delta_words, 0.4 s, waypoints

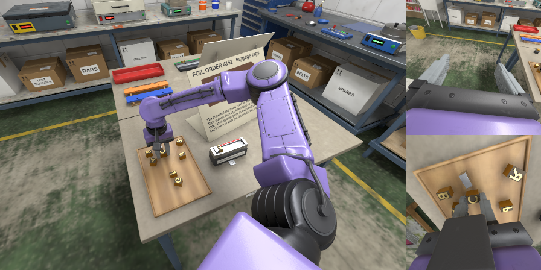R -155 558 453, -1 100 -1, 94 1 35, 28. L -499 223 -97, -50 34 80, 86 12 49, 94. Base. Head -50 46. Camera 1458, 0 71 70, 100 0 0

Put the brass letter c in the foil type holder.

R up 9 tipaway 0 close 27 L right 0 B500500500
